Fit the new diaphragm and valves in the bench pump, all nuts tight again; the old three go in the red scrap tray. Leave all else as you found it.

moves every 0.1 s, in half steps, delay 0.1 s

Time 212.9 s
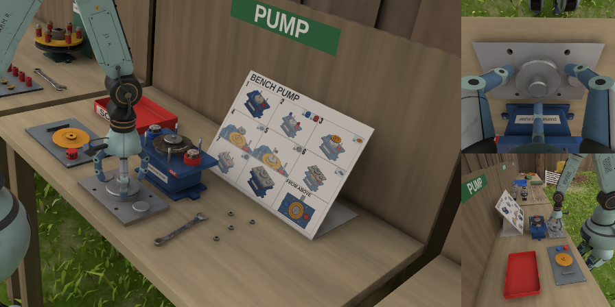C528 R451674526500600500477500597090t500447646i547527646m454527646e418532511

hold
hold
R500482500500542500500t500512500i490494500m511494500
R500464500500584500500i489494500
R500452502500600500500t500512500i490494500m510494500
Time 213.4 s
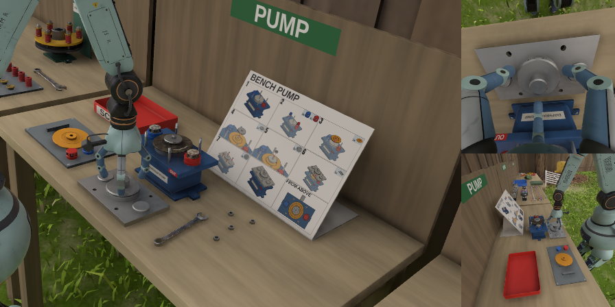C528 R452670527500600500507500600074t500456646i540523647m461523646e415530509

R502446502500602500500t500511500i490494500m510494500
R504440503502602502500t500511500i490494500m510494500
R505436505502602502500t500511500i490494500m510494500
R507436507500602500500t500511500i490494500m510494500
R509440511500602500500t500511500i490494500m510494500
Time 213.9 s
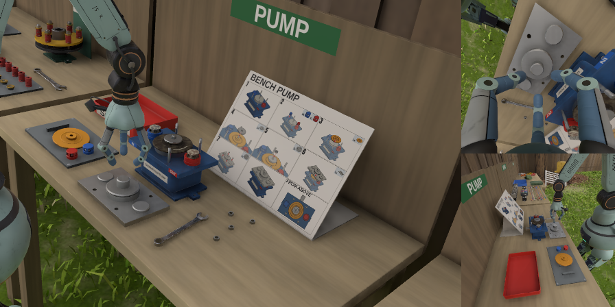C528 R453654528500600500585500553042t500472646i526515647m475515647e402525502

R516442514500602502500
R522446519502602502500t500507498i489494496m511494496
R532458528502602500500t500503500i496498500m504498500
R539472536500602500500t500508497i489494495m511494495
R543486541500602500500t500518491i478487486m522487486
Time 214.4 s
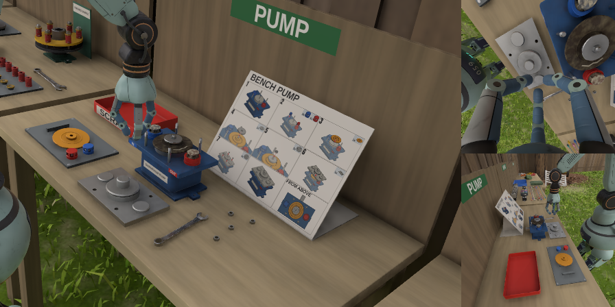C528 R460641534500600500592500461018t500482645i515508645m486508645e400524502

R545496543502602500500t500503499i495497498m505497498
R545500543502600500500t500508496i489494494m511494494
R545502543502602500500t500491505i509507506m490507506
R545504543502602500500
R545506541502602500500i509506505
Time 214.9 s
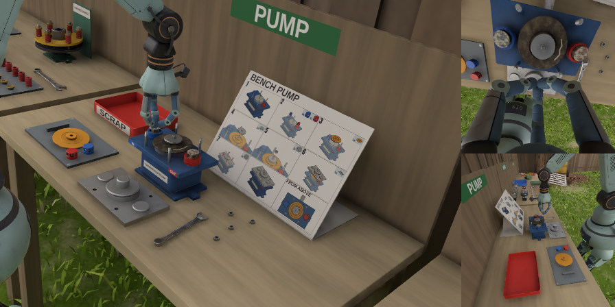C528 R472641546500600500521500402011t500485645i511506644m489506644e411529509

R539514536500600500500
R527520527500600500500m498501501
R518524518502602498500
R509526509502594498500
R502526502502560500500
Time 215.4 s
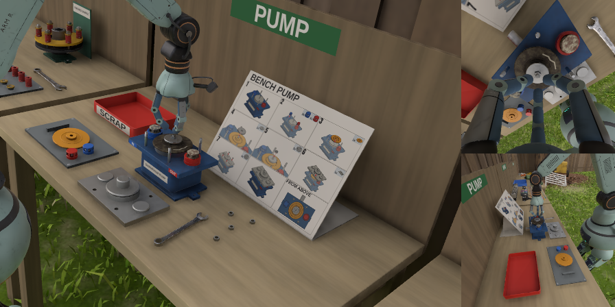C528 R479647553500600500434500425020t500482646i515509646m484509646e419534514

R500524500500522500500
R500520500
R500516500
hold
hold
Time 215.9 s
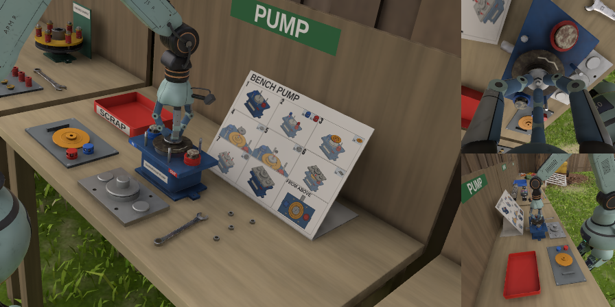C528 R479651553500600500427500431020t500482646i515509646m484509646e421535516

hold
R502502500500498500500t500505500i496498500m504498500
R502502500500496500500
R500504500500492500500
R500504500500486500500t500505500i496498500m504498500
R498504500500476500500t500499500i501500500
R498504500500462500500t500499500i501500500m504498500
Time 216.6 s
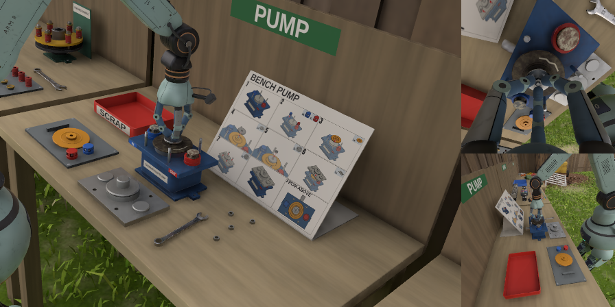C528 R479651553500600500435500424011t500487647i511508647m489506647e421535516

R498504500498430500500t500503498i497497498m503499498
R500504500498402500500t500507497i492494496m505498497
R502502500500390500500m505498497
R502502500500394500500t500505498i494494497
R500502500500432500500
